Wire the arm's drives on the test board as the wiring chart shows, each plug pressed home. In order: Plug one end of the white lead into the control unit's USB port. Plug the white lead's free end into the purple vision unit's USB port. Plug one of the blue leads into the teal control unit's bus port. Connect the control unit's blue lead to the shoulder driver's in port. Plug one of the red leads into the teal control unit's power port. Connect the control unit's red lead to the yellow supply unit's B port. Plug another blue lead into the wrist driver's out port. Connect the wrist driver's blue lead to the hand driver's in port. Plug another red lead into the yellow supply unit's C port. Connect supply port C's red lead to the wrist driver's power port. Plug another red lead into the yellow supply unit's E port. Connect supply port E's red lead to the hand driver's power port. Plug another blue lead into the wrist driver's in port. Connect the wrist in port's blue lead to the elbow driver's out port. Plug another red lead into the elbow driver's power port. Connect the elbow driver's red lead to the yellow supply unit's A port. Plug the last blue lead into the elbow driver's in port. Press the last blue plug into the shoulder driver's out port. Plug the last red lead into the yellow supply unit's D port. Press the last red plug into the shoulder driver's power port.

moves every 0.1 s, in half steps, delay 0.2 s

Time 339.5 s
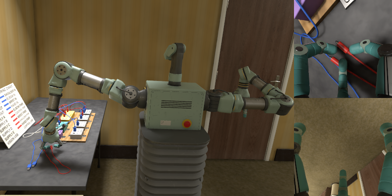C516 R653610602500600500491500600142t500418647i571541647m429541647e685580547 L371672567481585549597522499026t500521632i518490632m482490632e399555553

L502506494498500502500t500499499i498501499m502501499
L502506494t500500501i503498502m497498502
L502506494m495497503
L502506496
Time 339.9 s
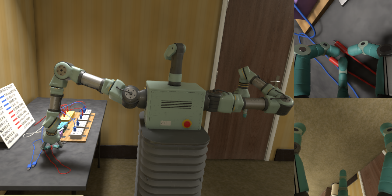C516 R654609602500600500491500600142t500418647i571541647m429541647e685580547 L371674567478586546597526498015t500518631i513493630m488493629e399556554

L502506496
L500506498
L500504498
hold
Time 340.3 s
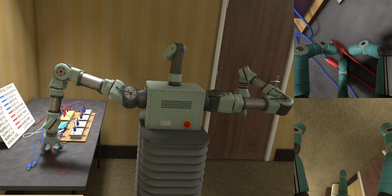C516 R653609602500600500491500600142t500418647i571541647m429541647e685580547 L372675566478586546597526498023t500520632i517490632m483490632e398557553

hold
L502502502502500500500m499500501
L502504504
Lm499501501
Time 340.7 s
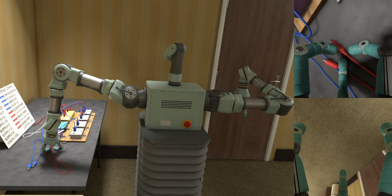C516 R654609602500600500491500600142t500418647i571541647m429541647e685580547 L371676566478586546596526498024t500520632i517490632m483490632e398558553

L500504502
hold
hold
Lt500496500i496502500m504504500
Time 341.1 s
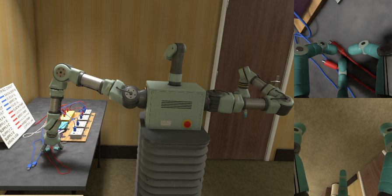C516 R654610602500600500491500600142t500418647i571541647m429541647e685580547 L372676566477586546596527498024t500519632i517490632m483489633e398558553

hold
Lt500496500i496502500
Lt500496500i496502500m504504499
Li500500501m504503500
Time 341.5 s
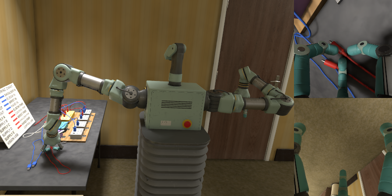C516 R654610602500600500491500600142t500418647i571541647m429541647e685580547 L372676566477586546596527498018t500517632i515491632m485490633e398558553

Lt500496500i501500500m504503500
Lt500496500m504503500
Lt500496500m504504500
Lt500496501m499501500
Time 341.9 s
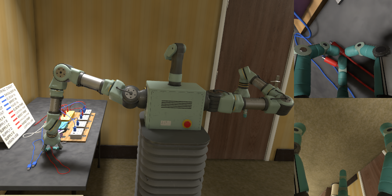C516 R654610602500600500491500600142t500418647i571541647m429541647e685580547 L372676566477586546596527498011t500512632i513492632m490493633e398558553

Lt500500499i499500500m501502499
Lt500498498i495502498m504504497
Lt500497497i494503497m505505496
Lt500497498
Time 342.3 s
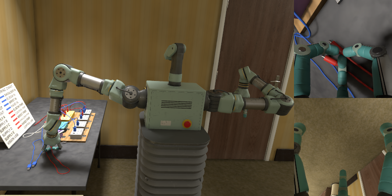C516 R654609602500600500491500600142t500418647i571541647m429541647e685580547 L372676566477586546596527498009t500509633i515492632m491493633e398559553

L500500500
L500496500
L500488500i498501500
L500478500
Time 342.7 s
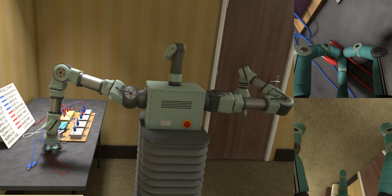C516 R654609602500600500491500600142t500418647i571541647m429541647e685580547 L372676566477586546596527498006t500509632i511494630m492493633e398559553

L500466500
L502454500
L502440500
L500446498
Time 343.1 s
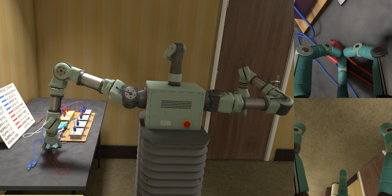C516 R653609602500600500491500600142t500418647i571541647m429541647e685580547 L371673566478586547596526498005t500509632i510494630m492494633e399556554

L500466498
hold
hold
L500498498
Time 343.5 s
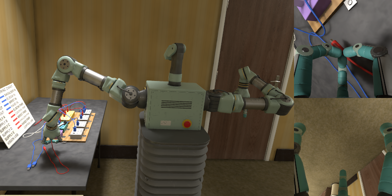C516 R654609602500600500491500600142t500418647i571541647m429541647e685580547 L372665567478586547596526498005t500509632i510494630m492494633e402549557

hold
L502478498t500495497i497502499m507506495
L502444498t500493496i495503497m509507493e520456506
L500412500494504502500
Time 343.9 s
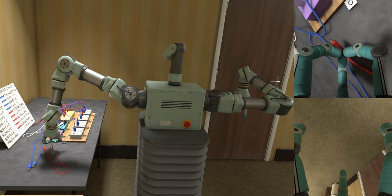C516 R653609602500600500491500600142t500418647i571541647m429541647e685580547 L371664567478586547597526498005t500509632i510494630m492494633e402548557

L500394502480510506500i496502498m509507493
L504390508466518510500t500493495
L508392520458524510500
L516404540454528508500
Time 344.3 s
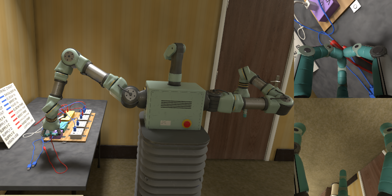C516 R653609602500600500491500600142t500418647i571541647m429541647e685579547 L371652567478587544596527495002t500509632i507496628m493493633e408537561

L524420562452528508500
L532444580452530506500
L536468592452530504500
L538486600454530500500
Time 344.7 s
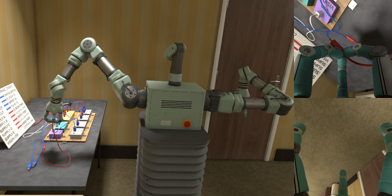C516 R654609602500600500491500600142t500418647i571541647m429541647e685579547 L374634573477595521591529471002t500509632i507496629m493493633e428526584

L538496602454530498500
L540502602454530496500
L540506600452528496500i497502498m510508492
L538520596452528494500
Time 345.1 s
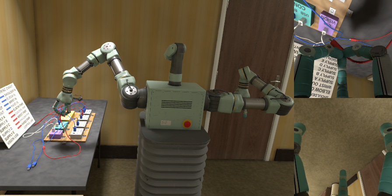C516 R654610602500600500491500600142t500418647i571541647m429541647e685580546 L381630590477597497583518447002t500508632i507496629m493493633e450534610

L534538588454528492500
L528560572456526488500e532602540
L518578550458524488500
L510582528466520490500
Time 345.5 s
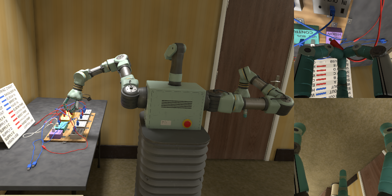C516 R654610602500600500491500600142t500418647i571541647m429541647e685580546 L388633607477593471572496430001t500508632i507496629m493493633e467552624

L502576512
L500554502
L500528498
hold
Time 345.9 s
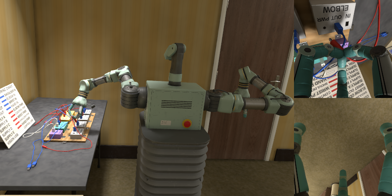C516 R654610602500600500491500600142t500418647i571541647m429541647e685580546 L391647614478586454561476425001t500508632i507496629m493493633e468570629

hold
hold
hold
hold
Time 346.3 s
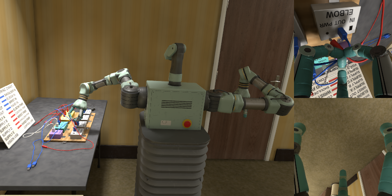C516 R654610602500600500491500600142t500418647i571541647m429541647e685580546 L392651614477586454561476425001t500508632i507496629m493493633e468573629

L496498498
hold
L496500496
hold
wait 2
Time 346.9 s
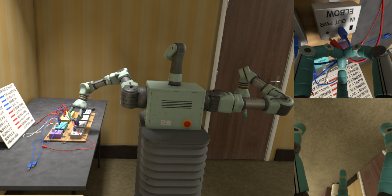C516 R654610602500600500491500600142t500418647i571541647m429541647e685580546 L391651614477586454561476425001t500508632i507496629m493493633e468573629

L502510500494498504500
L506520502490498508500
L508524504490498510500
L506518502492498508500
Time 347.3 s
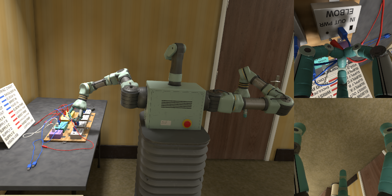C516 R654610602500600500491500600142t500418647i571541647m429541647e685580546 L391652614477585453562476425001t500508632i507496629m493493633e468574629

L500512498
L496510496
L492508494
L492506494
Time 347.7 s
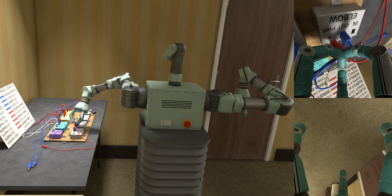C516 R654610602500600500491500600142t500418647i571541647m429541647e685580546 L392655615473581448564475427001t500508632i507496629m493493633e471580630

L492506494
L494506496
L496506496
L498506496
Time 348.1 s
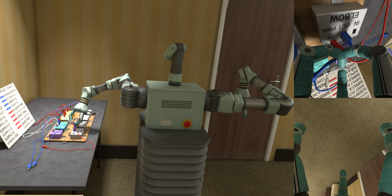C516 R654610602500600500491500600142t500418647i571541647m429541647e685580546 L391657614473581448564475427001t500508632i507496629m493493633e469581629

L500504500
L504502506e500498500
L506500510e502494500
L506500514
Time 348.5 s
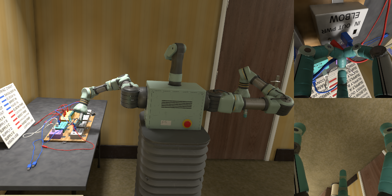C516 R654610602500600500491500600142t500418647i571541647m429541647e685580546 L391658614473581448564475427001t500509632i507496629m493493633e469582629

L506502514
L506502512502500498500
L504502508512502494500
L500504504526500488500
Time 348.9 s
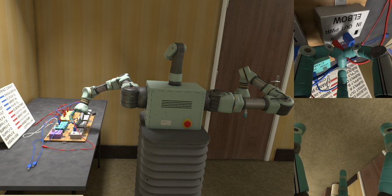C516 R654610602500600500491500600142t500418647i571541647m429541647e685579546 L392657616473581448564475428001t500509632i507496629m493493633e469581629

L498504498534500484500
L498504496536500482500
L500502496536500480500
L500502498536500480500
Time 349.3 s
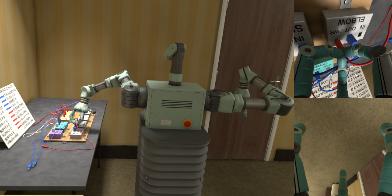C516 R654610602500600500491500600142t500418647i571541647m429541647e685579546 L392657617478588458563480425002t500509632i507496629m493493633e467575629

L500502498536500480500
L498502498536500482500e436438464
L498502496536500482500
L498502496534502482500
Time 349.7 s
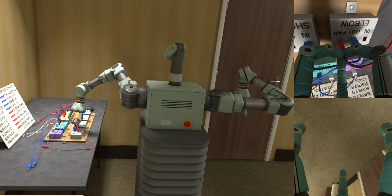C516 R654610602500600500491500600142t500418647i571541647m429541647e685579546 L393658617489597479561490421002t500509632i507496629m493493633e458564625

L500502496524502486500
hold
L502502500504500498500
hold
